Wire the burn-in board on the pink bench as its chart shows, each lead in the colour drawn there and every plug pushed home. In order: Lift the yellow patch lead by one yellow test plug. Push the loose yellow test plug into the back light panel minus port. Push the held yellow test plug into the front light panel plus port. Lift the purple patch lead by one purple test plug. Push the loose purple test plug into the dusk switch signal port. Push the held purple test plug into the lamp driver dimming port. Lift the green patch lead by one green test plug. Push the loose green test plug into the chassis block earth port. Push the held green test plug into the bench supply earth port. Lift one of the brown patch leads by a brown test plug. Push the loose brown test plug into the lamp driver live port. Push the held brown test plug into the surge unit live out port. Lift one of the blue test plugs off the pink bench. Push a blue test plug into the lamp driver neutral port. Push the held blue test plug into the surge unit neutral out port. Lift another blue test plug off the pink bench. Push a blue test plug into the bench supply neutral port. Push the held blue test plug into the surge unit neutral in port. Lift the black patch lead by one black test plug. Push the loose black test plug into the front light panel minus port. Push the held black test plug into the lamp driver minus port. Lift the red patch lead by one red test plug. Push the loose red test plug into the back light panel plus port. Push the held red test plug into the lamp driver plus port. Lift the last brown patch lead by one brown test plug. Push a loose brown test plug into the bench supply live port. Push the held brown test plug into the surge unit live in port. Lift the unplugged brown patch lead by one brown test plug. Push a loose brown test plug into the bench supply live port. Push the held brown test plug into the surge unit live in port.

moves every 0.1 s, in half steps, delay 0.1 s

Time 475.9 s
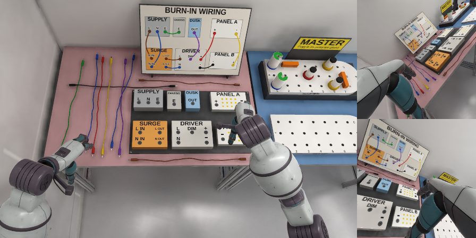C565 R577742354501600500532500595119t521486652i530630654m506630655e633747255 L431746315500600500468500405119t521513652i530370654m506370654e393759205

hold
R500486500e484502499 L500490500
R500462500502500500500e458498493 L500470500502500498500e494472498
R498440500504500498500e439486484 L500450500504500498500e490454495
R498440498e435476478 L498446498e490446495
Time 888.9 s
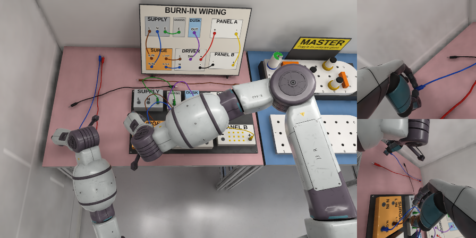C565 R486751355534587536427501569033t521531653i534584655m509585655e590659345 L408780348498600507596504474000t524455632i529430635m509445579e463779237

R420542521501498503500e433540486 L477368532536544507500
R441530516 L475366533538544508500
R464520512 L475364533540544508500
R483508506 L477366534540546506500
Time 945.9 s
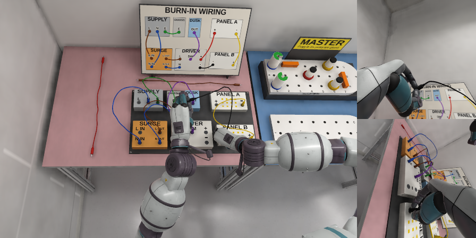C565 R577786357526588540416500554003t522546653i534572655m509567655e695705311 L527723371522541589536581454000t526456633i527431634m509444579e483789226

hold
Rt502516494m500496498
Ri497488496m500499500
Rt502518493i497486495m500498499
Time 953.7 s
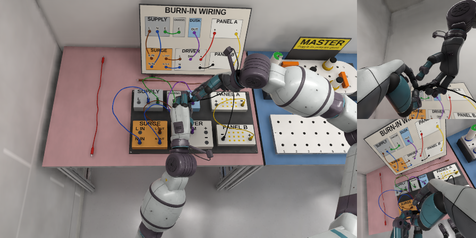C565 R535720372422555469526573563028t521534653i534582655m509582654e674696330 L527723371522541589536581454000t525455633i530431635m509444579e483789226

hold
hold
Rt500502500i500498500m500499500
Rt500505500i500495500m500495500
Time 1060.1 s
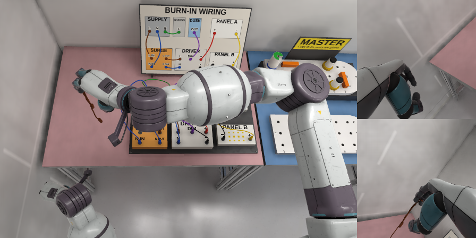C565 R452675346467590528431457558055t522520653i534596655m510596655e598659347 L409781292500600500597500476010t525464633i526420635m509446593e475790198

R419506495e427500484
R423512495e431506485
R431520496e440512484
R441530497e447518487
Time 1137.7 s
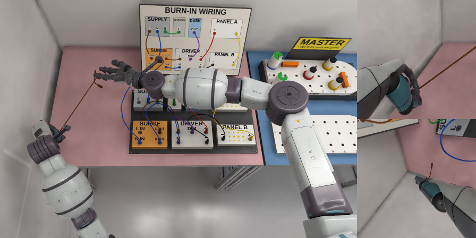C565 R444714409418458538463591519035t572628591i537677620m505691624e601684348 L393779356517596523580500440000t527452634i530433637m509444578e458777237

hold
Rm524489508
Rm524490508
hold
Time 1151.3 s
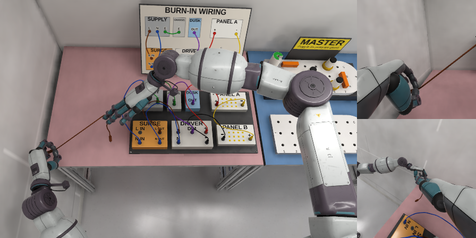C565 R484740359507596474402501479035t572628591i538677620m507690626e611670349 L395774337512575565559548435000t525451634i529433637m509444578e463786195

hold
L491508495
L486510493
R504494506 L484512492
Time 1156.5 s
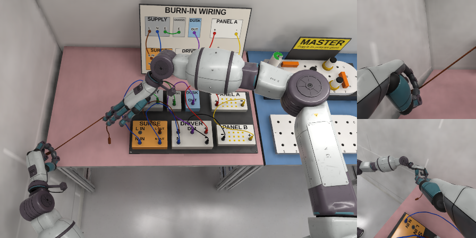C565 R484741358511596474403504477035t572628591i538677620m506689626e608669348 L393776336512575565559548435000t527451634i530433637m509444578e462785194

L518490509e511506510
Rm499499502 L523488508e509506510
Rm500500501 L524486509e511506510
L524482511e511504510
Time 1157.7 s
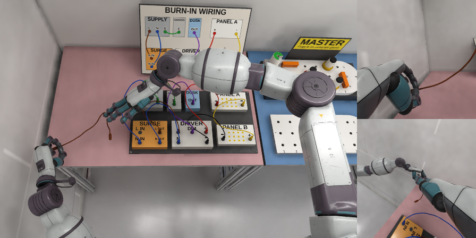C565 R485739360503596474402498481035t572628591i538677620m506689626e613671349 L401770339512575565559548435000t525451634i529433637m509444578e467787198

hold
hold
hold
hold
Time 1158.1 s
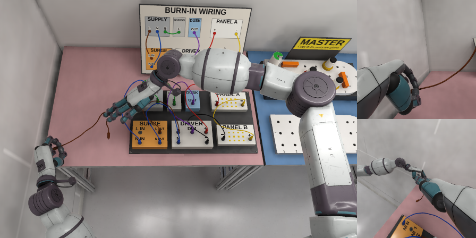C565 R485739360503596473402498481035t572628591i538677620m506690626e613671349 L401770339512575565559548435000t525451634i529433637m509444578e467787198

hold
Rm501500499
hold
hold
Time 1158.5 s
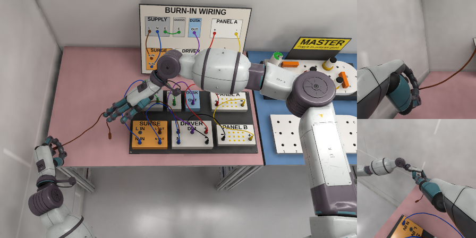C565 R485739360503596473402498481035t572628591i538677620m506689626e613671349 L401770339512575565559548435000t525451634i529433637m509444578e467787198

hold
L509506516498510499500
Rm500500501 L516512532496520500500
L521518546494528500500
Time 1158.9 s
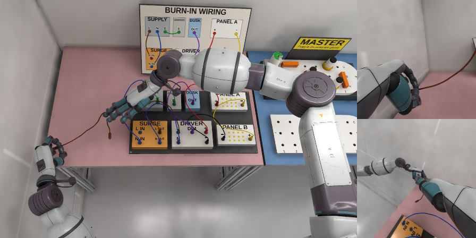C565 R485739360503596473402498481035t572628591i538677620m507690625e613671349 L402771340513575565557547433000t525451634i529433637m509444578e466787198

Rm499500501 L523522553492530499500
L526524557489532500500e441468538
L526522557491534501500e446468548
L528522557492534499500
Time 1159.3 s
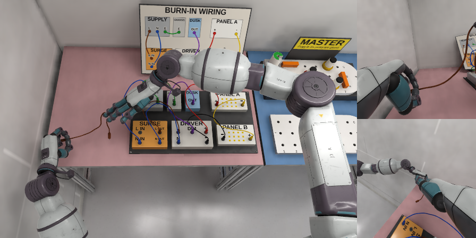C565 R485739360503596474402498481035t572628591i538677620m506690626e613671349 L407775350525579556542543420000t525451634i529433637m509444578e453781203

L528524557492534499500
L528522557492534499500
L528522557489534500500
Rm500500499 L528524557489532500500
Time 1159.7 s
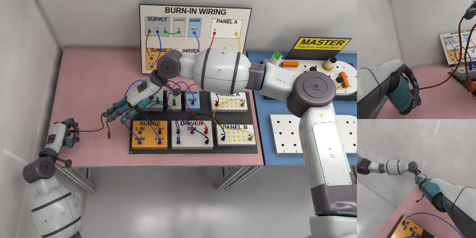C565 R485739360503596474402498481035t572628591i538677620m506690626e613671349 L414780361537582544521538410000t525451634i529433637m509444578e445774215

L528522557491532501500
L529524555492530499500
L528524551492528499500
L526528539494522500500
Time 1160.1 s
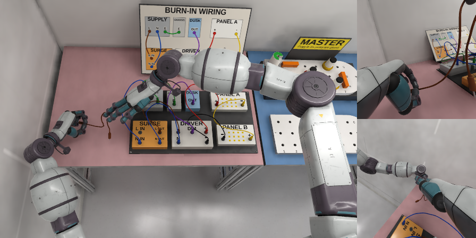C565 R485739360503596474402498481035t572628591i538677620m506689626e613671349 L420785372545584529500532405000t525451634i529433637m509444578e440767231

L524528528496516500500
Rm501501500 L522528517497510501500
L517526511497506501500
L513526505
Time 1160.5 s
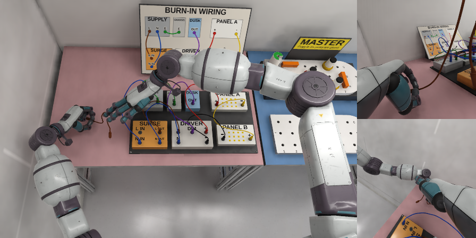C565 R485739360503596473402498481035t572628591i538677620m506690625e613671349 L425791378548585520488529405000t525451634i529433637m509444578e441763242

L512526502
L513526500500500500500
L513524500t502485491
L509516499t501492494i501510492m500501504
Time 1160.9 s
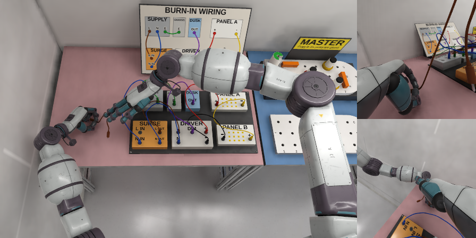C565 R485739360503596473402498481035t572628591i538677620m506689627e613671349 L428796379548585519487528405000t525451634i529433637m509444578e443764243

Rm502502497 Lt500505498i499496497m500501507
Lt499514499i497487499m499501512
Rm502503495 Lt499516502i496485500m499500511
Lt499512502i496487501
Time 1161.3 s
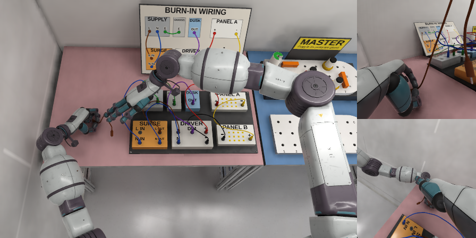C565 R485739360504596473402499481035t572628591i538677620m506689627e613671349 L429798378548586519487528405000t525456632i529428634m509446586e444765243

Rm501501498 Lt500504501i498495500
Li500499500
hold
Rm500500501
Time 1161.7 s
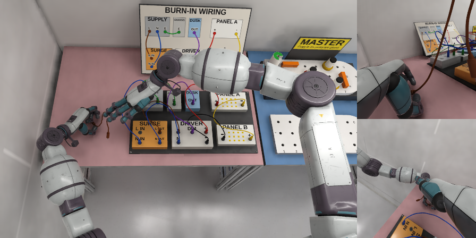C565 R485739360503596473402498481035t572628591i538677620m507691624e613671349 L429798379548586519487528405015t524467634i525416635m508446593e444765243

hold
Rm499499502
hold
hold
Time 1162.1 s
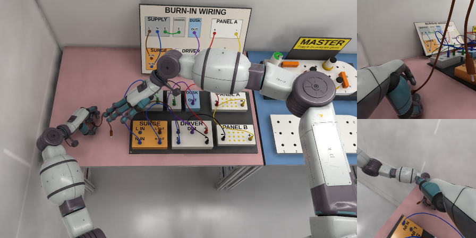C565 R485739360503596473402498481035t572628591i538677620m507690625e613671349 L429798379548586519487528405015t524467634i526417635m508446593e444765243

L498496499t500502500i500499500
L492484497t500503500i499498500
L485466494
L482450485500494494500
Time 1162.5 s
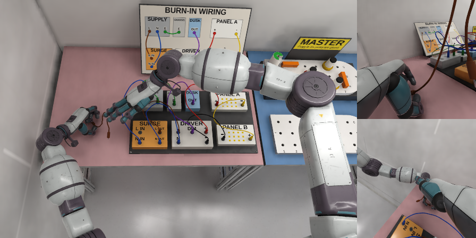C565 R485739360503596473402498481035t572628591i538677620m506690626e613671349 L428797378548586519487528405017t524468634i526416635m508445593e443765243

L483442472499486487500
L492450459498474476500
L504458450497464467500
L514472445497458463500
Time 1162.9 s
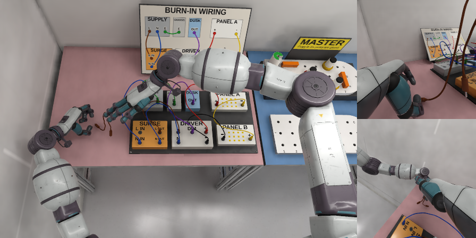C565 R485739360503596473402498481035t572628591i538677620m506690626e613671349 L425786374553581523498528404019t524469634i525415636m508445593e441766236

L516474444497456463500
L518476445497456461500e557554415
L521478444497456461500e565552422
Rm499500500 L523480444497456461500
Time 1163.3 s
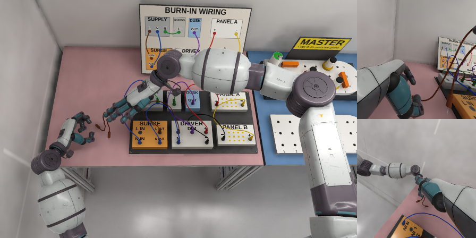C565 R485739360503596473402498481035t572628591i538677620m506690626e614671349 L428779363563567539534521408019t524469634i525415636m508445593e449777218

L521480444497456463500
L521478444499458463500
L522478446499458461500
Rm501500499 L528478448497458461500
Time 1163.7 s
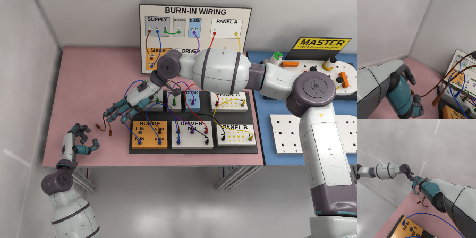C565 R485739360503596473402498481035t572628591i538677620m505689626e613671349 L432774352564551557564506423019t524469634i525415636m508445593e464786204

L534480455496458464500e600532471
Rm501501499 L538484478497470473500e563518474
L540492502499482485500e520504480
L535496515e490496486
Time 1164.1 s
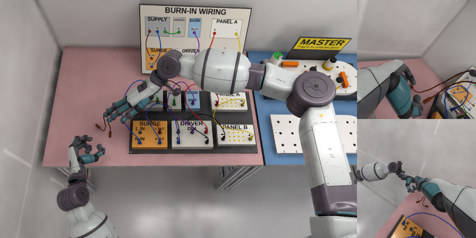C565 R485739360503596473402498481035t572628591i538677620m506689625e613671349 L438769344557537573581487443019t524469634i525415636m508445593e482792197

L528502517e491498495
L515502510
L507500505
hold
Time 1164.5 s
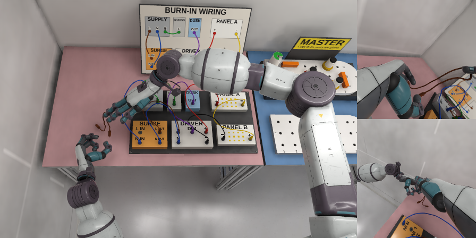C565 R485739360503596473402498481035t572628591i538677620m506690625e613671349 L444769347556536575583485446019t524469634i525415636m508445593e481792195

hold
hold
hold
L499502502
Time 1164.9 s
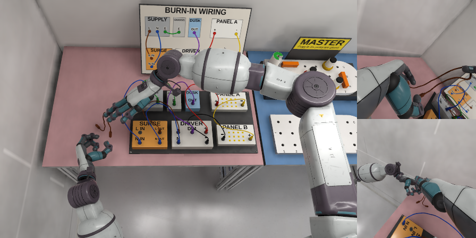C565 R485739360503596473402498481035t572628591i538677620m506690625e613671349 L444769347556536575583485446019t524469634i525415636m508445593e481792195

hold
hold
hold
L498500499
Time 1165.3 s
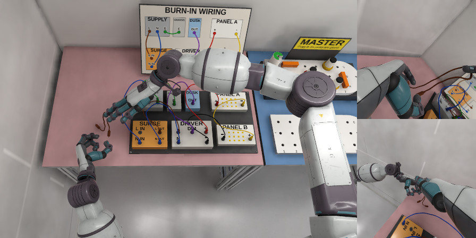C565 R485739360503596473402498481035t572628591i538677620m506690625e613671349 L444769347556536575583485446019t524469634i525415636m508445593e481792195

hold
Rm500500501
hold
hold
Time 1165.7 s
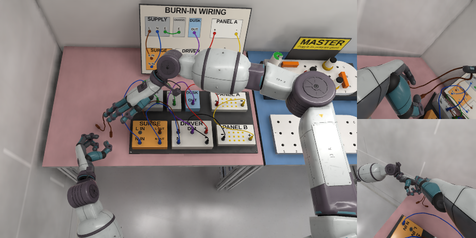C565 R485739360503596473402498481035t572628591i538677620m506690625e613671349 L444769347556536575583485446019t524469634i525415636m508445593e481792195

hold
Rm500500499
Rm500500498
Rm500501498
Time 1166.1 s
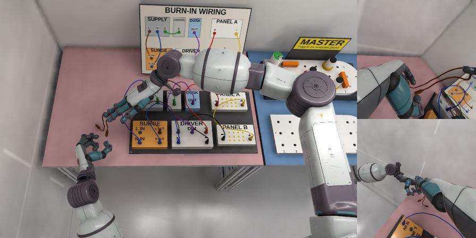C565 R485739360503596473402498481035t572628591i538677620m506689627e613671349 L444769347556536575583485446019t524469634i525415636m508445593e481792195

Rm500500498
Rm500501497
Rm500506490
Rm500508487
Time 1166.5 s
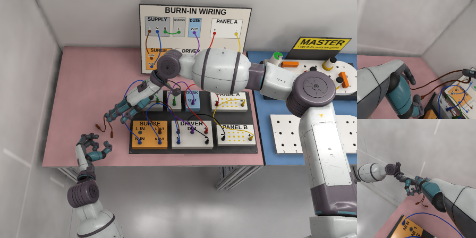C565 R485739360503596473402498481032t572628591i538677620m506684633e613671349 L444769347556536575583485446019t524469634i525415636m508445593e481792195

Rm500505489
Rm500504493
Rm500504494
Rm500505494
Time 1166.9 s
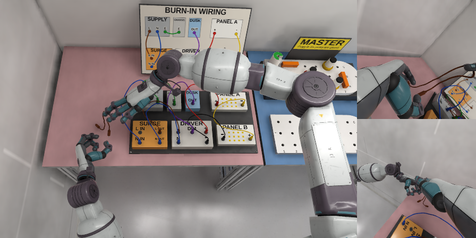C565 R485739360503596473402498481036t572628591i538677620m506692619e613671349 L444769347556536575583485446019t524469634i525415636m508445593e481792195

Rm500503496
Rm500501500
Rm500499503
Rm499498505
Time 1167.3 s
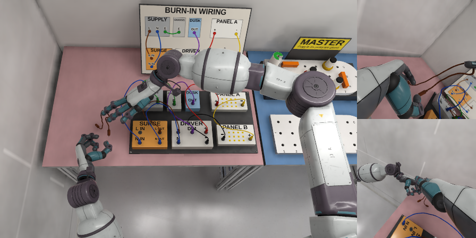C565 R485739360503596473402498481038t572628591i538677620m506696614e613671349 L444769347556536575583485446019t524469634i525415636m508445593e481792195

Rm499496507
Rm500494509
Rm500493510
Rm501494507
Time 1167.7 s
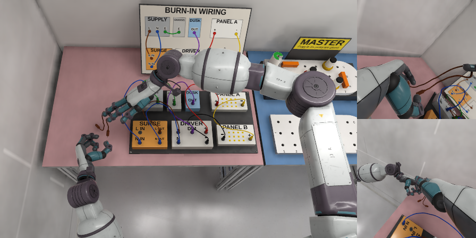C565 R485739360503596473402498481036t572628591i538677620m506691623e613671349 L444769347556536575583485446019t524469634i525415636m508445593e481792195

hold
hold
Rm500501499
Rm500502498
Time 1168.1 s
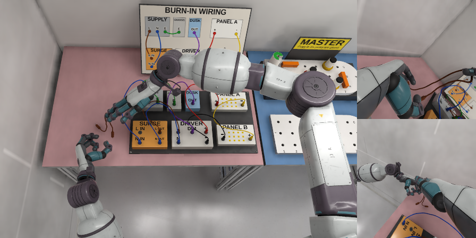C565 R485739360503596473402498481033t572628591i538677620m506685630e613671349 L444769347556536575583485446019t524469634i525415636m508445593e481792195

Rm500503497
Rm500503497
Rm500503497
hold
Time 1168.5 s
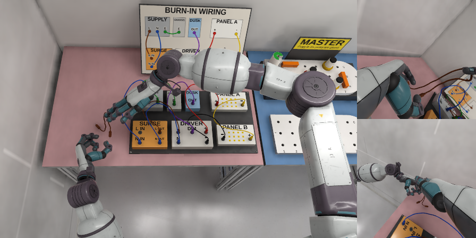C565 R485739360503596473402498481034t572628591i538677620m506688628e613671349 L444769347556536575583485446019t524469634i525415636m508445593e481792195

Rm500501498
hold
hold
hold
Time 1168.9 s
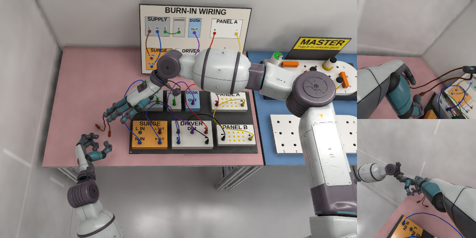C565 R485739360503596473402498481035t572628591i538677620m506689626e613671349 L444769347556536575583485446019t524469634i525415636m508445593e481792195

hold
hold
hold
hold
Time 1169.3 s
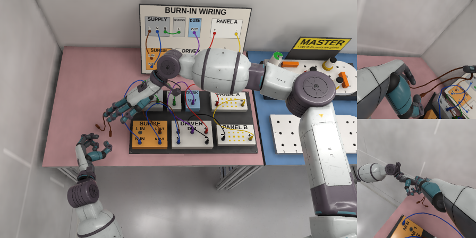C565 R485739360503596473402498481035t572628591i538677620m506690625e613671349 L444769347556536575583485446019t524469634i525415636m508445593e481792195

hold
hold
Rm500500501
hold
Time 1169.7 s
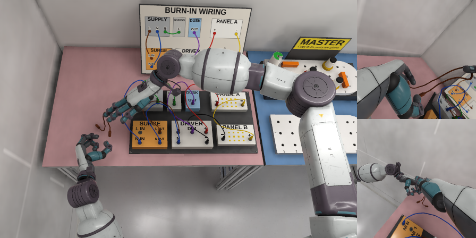C565 R485739360503596473402498481035t572628591i538677620m506690625e613671349 L444769347556536575583485446019t524469634i525415636m508445593e481792195

hold
hold
hold
hold
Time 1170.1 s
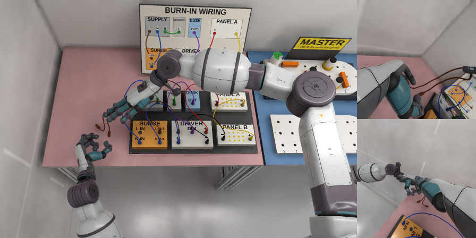C565 R485739360503596473402498481035t572628591i538677620m506690626e613671349 L444769347556536575583485446019t524469634i525415636m508445593e481792195

Rm500500499
hold
hold
hold
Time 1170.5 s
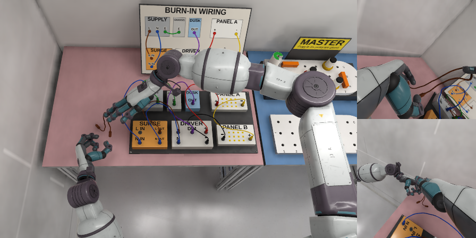C565 R485739360503596473402498481035t572628591i538677620m506689626e613671349 L444769347556536575583485446019t524469634i525415636m508445593e481792195

hold
hold
hold
hold
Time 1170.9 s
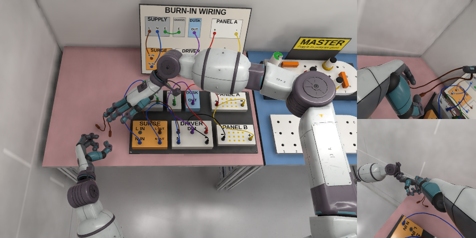C565 R485739360503596473402498481035t572628591i538677620m506689626e613671349 L444769347556536575583485446019t524469634i525415636m508445593e481792195

Rm500501499
L503500503
L510500514503500503500
L515502523505500504500
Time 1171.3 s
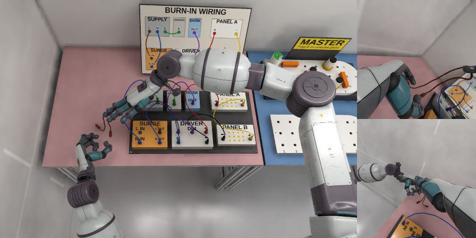C565 R485739360503596473402498481035t572628591i538677620m506690625e613671349 L444769347556536575583485446019t524469634i525415636m508445593e481792195

Rm500500501 L516504525507500505500
L514504525505500504500
L513506522e500500506
Rm500500499 L512506519502500501500e487496500
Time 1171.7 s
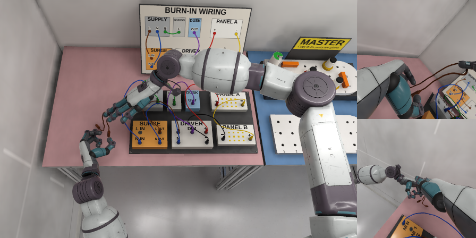C565 R485739360503596473402498481035t572628591i538677620m506690625e613671349 L447770352555535576583490445019t524469634i525415636m508445593e484793198

Rm500502497 L512506515e482496496
Rm500500499 L512508515e489498500
L510508514e498500506
L508504514e504500508
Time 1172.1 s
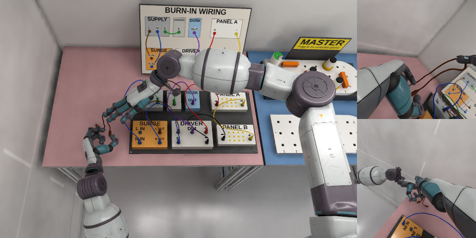C565 R485739359503596473402498481035t572628591i538677620m506691624e613671349 L449771356555534576583490445019t524469634i525415636m508445593e481792198

Le505500504
hold
hold
Lt500496500i501504500
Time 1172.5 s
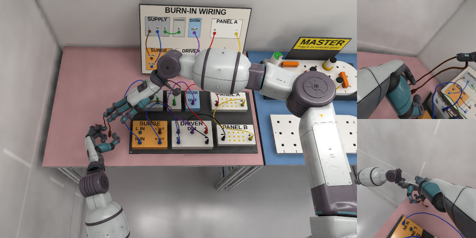C565 R485739360503596473402498481035t572628591i538677620m506689626e613671349 L450772358555534576583491445019t524469634i525415636m508445593e482792200

Lt500495500i501505500
Li501505500
Lt500497500i500505500
Li500504500
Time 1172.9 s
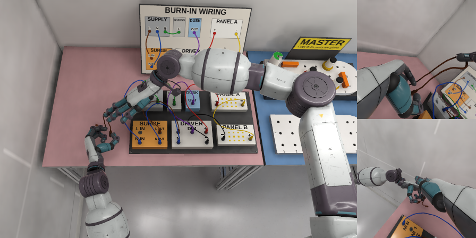C565 R485739360503596473402498481035t572628591i538677620m506689626e613671349 L450772357555534576583490445012t524465634i526419636m508445593e482792200

Lt500498500
Lt500498500
Lt500497500
Lt500500499i501503499m500500499
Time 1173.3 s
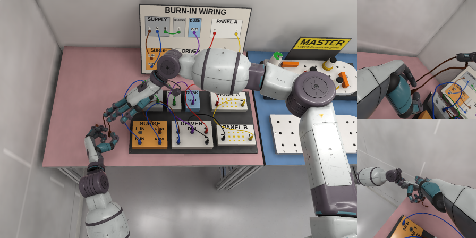C565 R485739360503596473402498481035t572628591i538677620m506689626e613671349 L450772357555534576583490445008t524462634i526423636m508445593e482792200

Li500501500m501500500
Lt500499499i500501499
Lt500498500i500499500
Li500499500m499500500
